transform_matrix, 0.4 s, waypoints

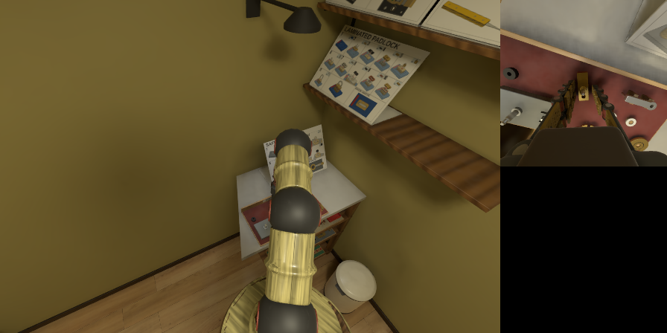R 381 -539 37, 0 0 -100, -5 -100 0, 36. Base. Camera 29 121 1084, 45 -54 -71, -77 -64 0
matrix: 0.999 -0.047 0.001 0.381 -0.047 -0.999 -0.001 -0.539 0.001 0.001 -1.000 0.037; gripper: 0.036
base: 0.000 0.000 0.000

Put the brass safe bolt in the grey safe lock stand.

matrix: 0.999 -0.047 0.002 0.381 -0.047 -0.999 -0.002 -0.539 0.002 0.002 -1.000 0.037; gripper: 0.010
